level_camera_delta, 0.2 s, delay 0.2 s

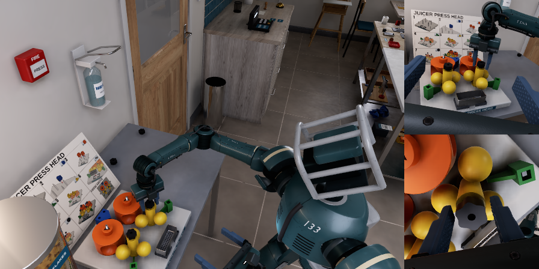R -160 943 752, 1 100 3, 83 -3 56, 46. L 63 776 482, -76 7 64, 65 7 76, 110. Base. Camera 1078, 3 62 78, 100 -4 0

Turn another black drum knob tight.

R500500500498389497500 L500500500 B500500500
